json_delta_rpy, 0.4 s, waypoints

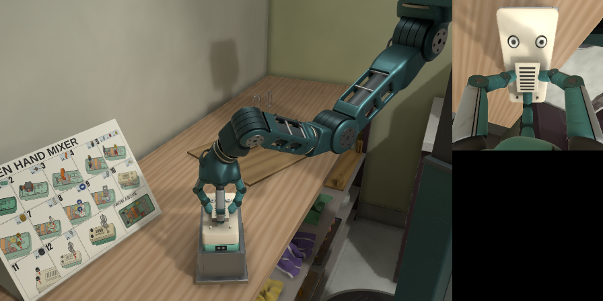R 131 575 141, 1 0 -100, -88 -47 -1, 39, tips 0 -30 151, 24 14 151, -22 13 150. Base. Camera -552 998 702, 75 -49 -45, -55 -84 -1

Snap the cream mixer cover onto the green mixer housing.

{"arm": {"position": {"x": 0.6, "y": -1.0, "z": -20.9}, "rotation": {"roll": -0.1, "pitch": 0.0, "yaw": 0.0}, "grip": 0.17, "thumb": {"thumb_x": 1.0, "thumb_y": 23.0, "thumb_z": -11.0}, "index": {"index_x": -26.1, "index_y": -22.0, "index_z": -17.2}, "middle": {"middle_x": 22.0, "middle_y": -14.0, "middle_z": -13.0}}}
